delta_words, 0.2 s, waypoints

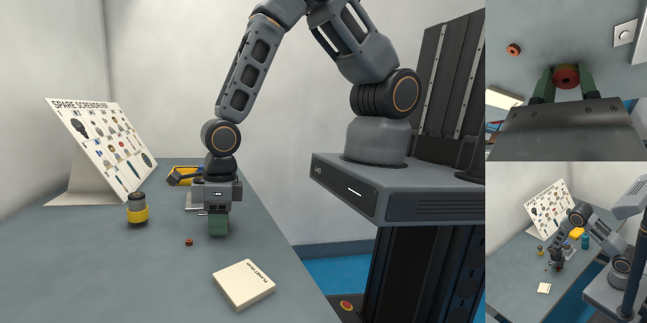R -40 242 436, 1 100 0, -3 0 100, 41. Base. Camera 259, 1 23 97, 100 -4 0

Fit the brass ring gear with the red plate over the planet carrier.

R left 2 up 21 away 4 close 10 B500500500
